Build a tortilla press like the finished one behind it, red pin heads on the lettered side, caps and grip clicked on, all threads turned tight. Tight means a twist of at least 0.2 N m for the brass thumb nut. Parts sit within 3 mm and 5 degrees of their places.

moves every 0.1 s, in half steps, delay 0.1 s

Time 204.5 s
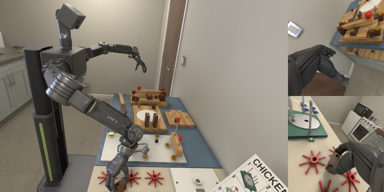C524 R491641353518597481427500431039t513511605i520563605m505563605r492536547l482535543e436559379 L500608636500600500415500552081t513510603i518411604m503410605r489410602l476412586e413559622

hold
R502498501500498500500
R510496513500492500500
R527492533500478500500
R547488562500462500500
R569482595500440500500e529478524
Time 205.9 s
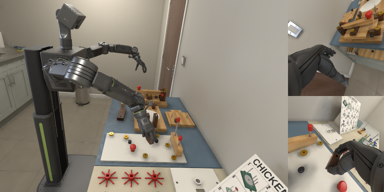C524 R521628417520597514556501417039t513511605i520563605m505563605r492536547l482535543e447547391 L500608637500600500415500552081t513510603i518411604m503410605r489410602l476412586e413559622

R501446679503364497500e513500513
R496450654503380497500e519500521
R492454633504394498500e522504523
R489458618504406498500e527510527
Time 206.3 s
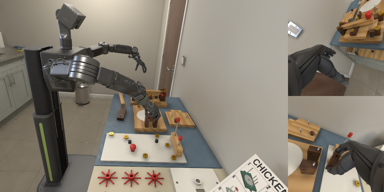C524 R522619450503597524598501482039t513511605i520563605m505563605r492536547l482535543e449545393 L500608636500600500415500552081t513510603i518411604m503410605r489410602l476412586e413559622

R488462606504414498500e528514528
R485464601504420498500t503517497i498492498
R481466599503424500500
R477466600503422500500
